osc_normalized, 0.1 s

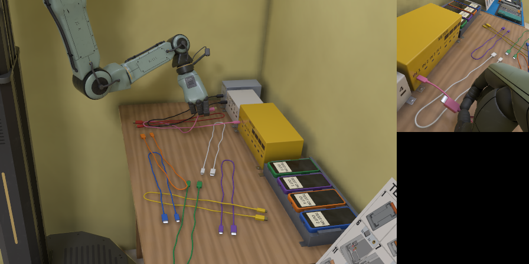R 548 116 69, 31 20 -93, 3 -98 -20, 0, tips 22 50 129, 25 66 131, 8 54 77, -13 51 68. Base. Camera 158 -1333 830, 22 84 -49, 97 -22 5

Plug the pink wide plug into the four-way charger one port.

[0.005, 0.021, 0.011, 0.000, 0.000, 0.000, 1.00, 0.000, 0.000, 0.000, 0.000, 0.000, 0.000, 0.000, 0.000, 0.000, 0.000, 0.000, 0.000, 0.000, 0.000, 0.000]
